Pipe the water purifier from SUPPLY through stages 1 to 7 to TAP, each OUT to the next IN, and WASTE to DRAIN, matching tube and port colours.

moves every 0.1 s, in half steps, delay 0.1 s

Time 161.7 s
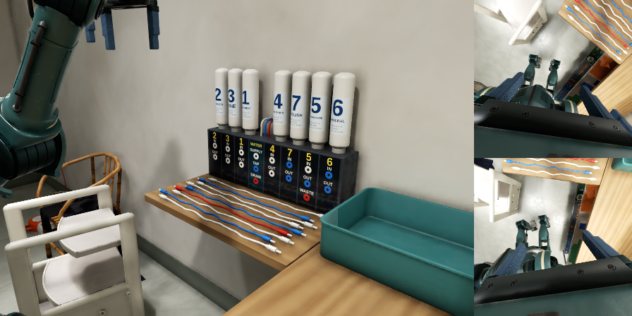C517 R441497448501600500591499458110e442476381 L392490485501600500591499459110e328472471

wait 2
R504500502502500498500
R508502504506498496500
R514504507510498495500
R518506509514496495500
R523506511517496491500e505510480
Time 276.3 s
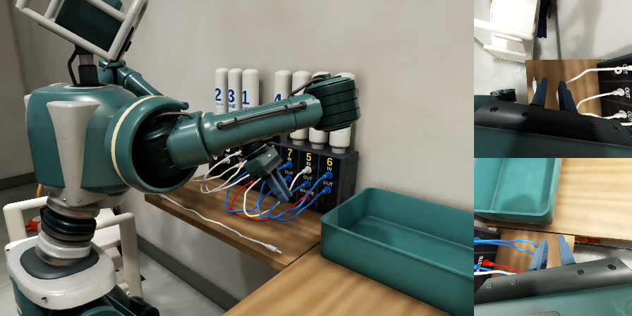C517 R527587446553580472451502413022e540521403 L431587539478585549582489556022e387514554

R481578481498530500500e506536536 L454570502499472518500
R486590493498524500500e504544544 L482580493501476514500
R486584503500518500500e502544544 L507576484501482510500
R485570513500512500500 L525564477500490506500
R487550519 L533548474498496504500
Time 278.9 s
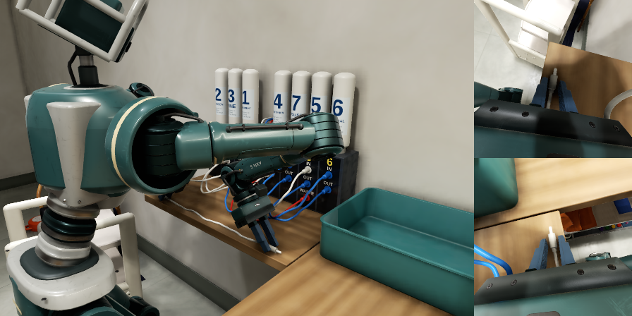C517 R520620446545579458431501427022e540539421 L433620531456580541568500573022e412535552

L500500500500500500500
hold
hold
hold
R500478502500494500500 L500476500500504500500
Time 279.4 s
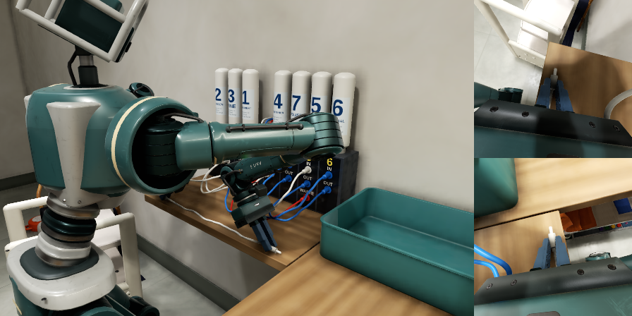C517 R520620446545579458431500427012e540539421 L433620531457580541568500573011e412535552

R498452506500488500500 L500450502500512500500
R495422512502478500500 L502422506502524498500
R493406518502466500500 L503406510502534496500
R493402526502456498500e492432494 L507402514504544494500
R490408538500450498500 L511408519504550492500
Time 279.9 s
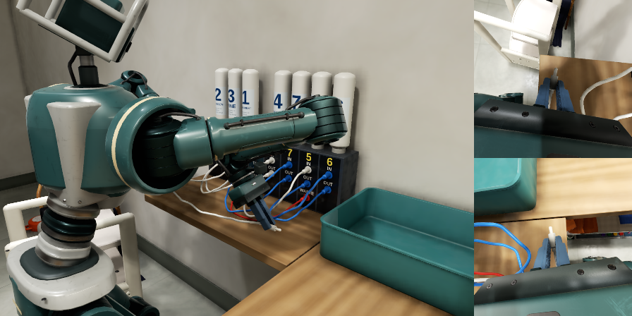C517 R518601450553580472451502413012e539527418 L434600533470581551584496554013e405520552

R491422558502446498500 L520420531505554488500
R494436576504444498500 L528436544505554484500
R495448594506446498500 L535450552505552482500
R490458606508448500500 L541458558503552480500
R482468615508450500500 L541468560501550476500
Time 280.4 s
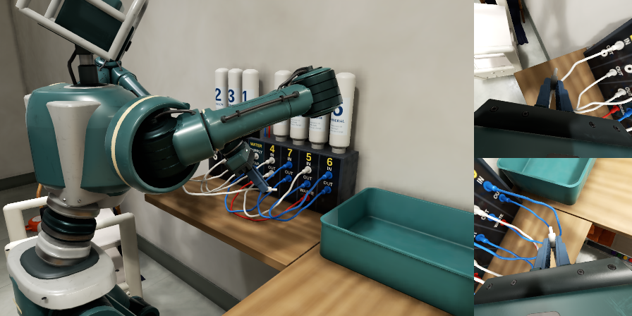C517 R516584471561579503498506400012e536516422 L441583544510579560598481509012e381512554

R471474623508450500500e480482545 L537476558497548474500e370530497
R461482628510454503500e475488555 L533484558495546472500e370548489
R455488632510456503500 L531486556493544472500e381566484
R449492631510458503500 L527492556493542474500e399566479
R443494631510462505500 L523494553493538474500
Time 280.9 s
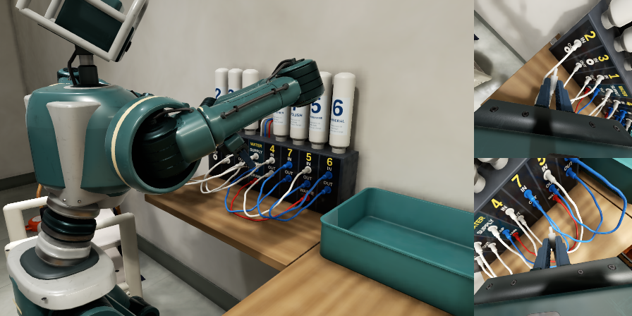C517 R507580501554579530534512407012e531513433 L449579558547575547588460474012e355521552

R439498627508468504500 L520496547491532478500
R435500625506474504500 L516498545491526481500
R431504623506478504500 L514500543491520483500
R430504620506480504500 L512502541491518485500
R430506616506482504500 L512506539493520486500e496512500
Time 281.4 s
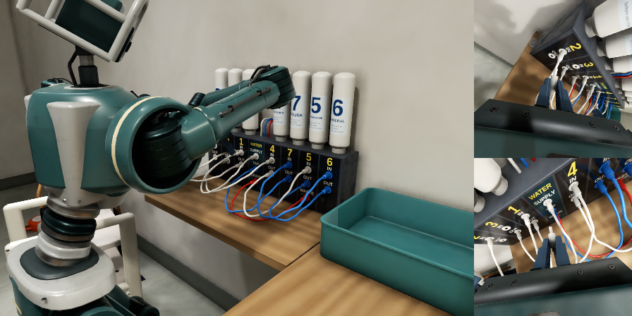C517 R488579537540578547558518420012e516518457 L453578571571566525569442457012e341530547

R436508611506482504500 L516512537493520486500e508514506
R453518596506482504500 L520534531491518485500
R474528577506482504500 L529556524491518487500
R493536556506486504500 L537572512493514490500
R506536536504490502500 L542574500494510492500
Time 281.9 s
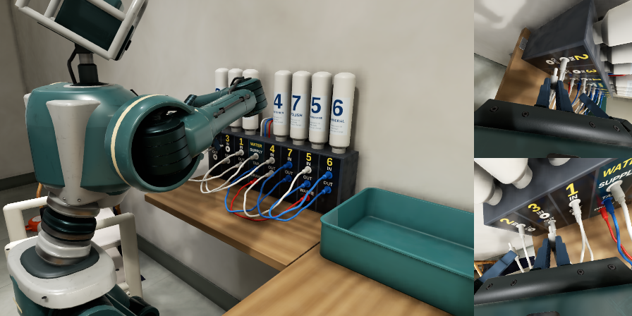C517 R478583559530578555568523431012e504525468 L459587579580559510556432452012e345534550

R511530523 L538562492496506494500
R507520514 L531542490
R504510506 L519522491
R502506502 L510508495
L504502498
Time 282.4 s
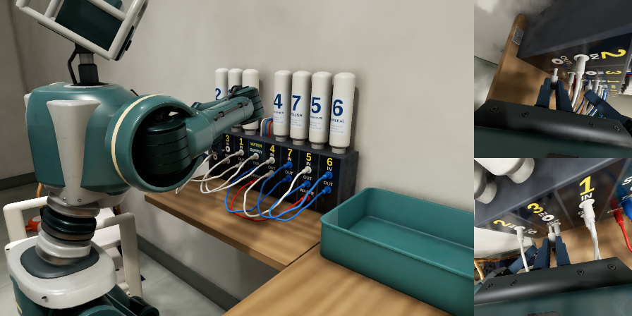C517 R479589563528577557570524433012e503530469 L466599577583556506551429452012e355540554

R502500502
hold
L500500500
R500500500
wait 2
R502500500500498502500 L502500502496506504500
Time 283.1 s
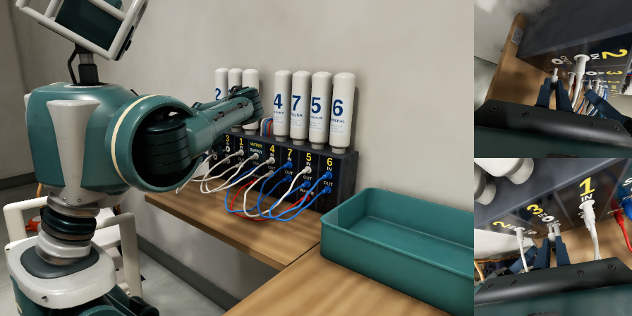C517 R480589564528577557570524433012e503530470 L467599577582556505552429452012e355540554

R502498502498498504500 L502500504489514509500
R504496504 L502498504485520513500
R504494504498498502500 L502498504485520513500
R504496504498498502500 L502498502487516511500
R504496502498500502500 L502498502492512508500
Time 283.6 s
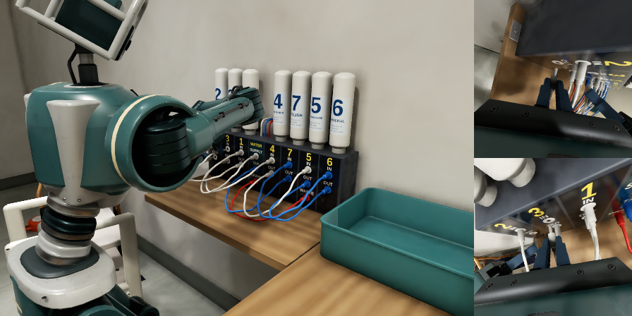C517 R480588564525579556571525434012e503530469 L467599578577563489552429452012e359542555

hold
hold
hold
R506500506 L504500504500500500500
R511500511 L507500510
R513500513 L511500513
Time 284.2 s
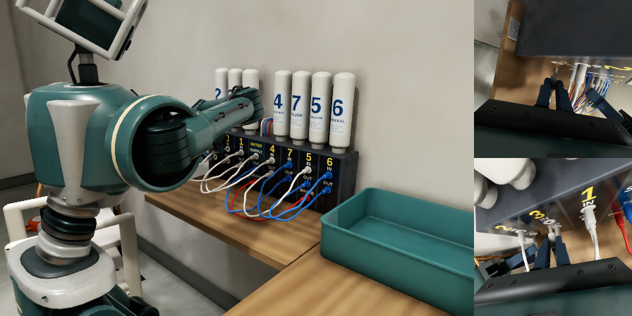C517 R481588565525579556570524433012e502531470 L468599579575565484551429452012e363543556

R513498513 L513500513
R515498513502500498500 L513500513
R521498515504502496500 L513500515502498500500e514512503
R527498519 L515500519502496498500e514514503
R529498520504502496500 L517498523502496496500e510512501
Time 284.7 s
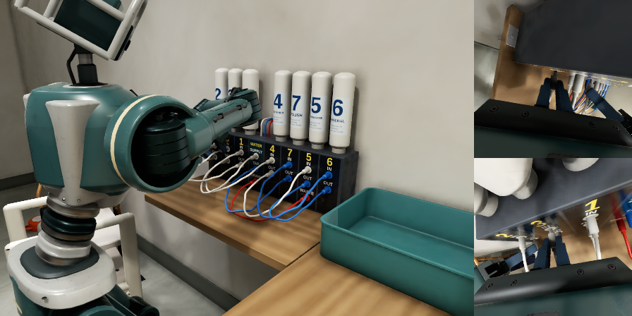C517 R483588568525579556571524434012e502532470 L470599582574565484551429452012e366544557

R531498520506502494500 L517498523e512510501
R535498524 L521498525504494496500
R539496524508504494500 L522498529
R541496526 L522498529506492494500
R541496524508504492500 L520496529
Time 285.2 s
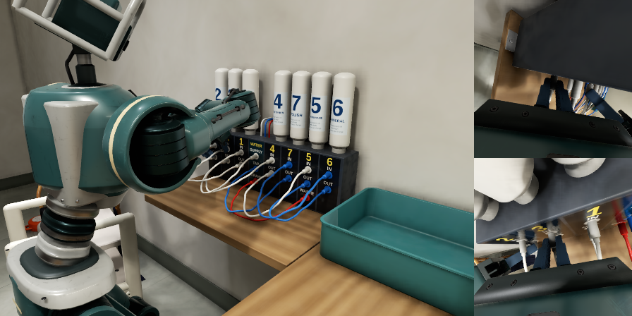C517 R485588569525579556571525434012e501533470 L471599583574565483551429452012e368546557

R545496526 L524496533506490494500
R547496529 L526496535
R547496529508506492500
R533496518506504494500 L517498521504492494500
R518498509502502498500 L506500508502496496500
